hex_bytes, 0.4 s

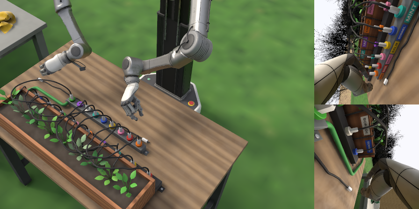R -546 1245 1250, -61 69 40, -65 -14 -75, 8, tips 16 33 134, 17 68 135, 7 47 80, -11 43 71. L -64 1224 954, 52 70 -49, 61 10 79, 9, tips 16 -33 134, 16 -68 135, 7 -47 80, -11 -44 71. Base. Camera 1340, 1 77 64, 100 -2 0

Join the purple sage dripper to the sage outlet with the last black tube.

7CF8519C07745585BBEAF80080080080080080080080080080080080085E724A5784C52A9B0EA9800800800800800800800800800800800800800800800
